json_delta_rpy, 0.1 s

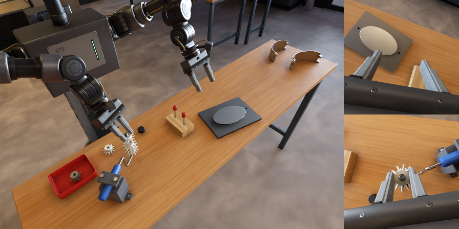R 571 -48 155, 52 22 -82, 39 -92 1, 28. L 603 318 206, 58 6 -81, 11 -99 0, 75. Camera 1062 -208 747, -55 42 -72, 64 77 -5

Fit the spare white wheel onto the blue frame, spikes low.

{"right": {"position": {"x": 0.2, "y": 0.2, "z": -5.5}, "grip": 0.17}}
